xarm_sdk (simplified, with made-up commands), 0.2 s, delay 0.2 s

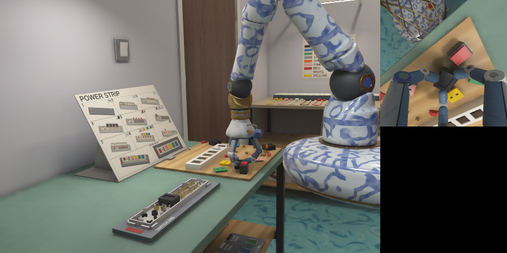R 370 30 21, 0 0 -100, 92 39 0, 35, tips 0 -18 131, 26 14 132, -26 14 132. Base. Camera 10 1021 348, 47 -86 -19, -88 -47 -4
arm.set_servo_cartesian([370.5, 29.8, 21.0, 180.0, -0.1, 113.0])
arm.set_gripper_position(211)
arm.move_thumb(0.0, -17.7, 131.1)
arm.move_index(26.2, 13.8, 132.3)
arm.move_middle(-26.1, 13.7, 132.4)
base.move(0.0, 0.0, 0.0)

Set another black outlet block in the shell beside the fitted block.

arm.set_servo_cartesian([370.6, 29.8, 38.3, 180.0, -0.1, 113.0])
arm.set_gripper_position(122)
arm.move_thumb(0.0, -15.4, 129.7)
arm.move_index(18.0, 10.7, 128.9)
arm.move_middle(-17.9, 10.4, 128.8)
base.move(0.2, -0.1, 0.0)
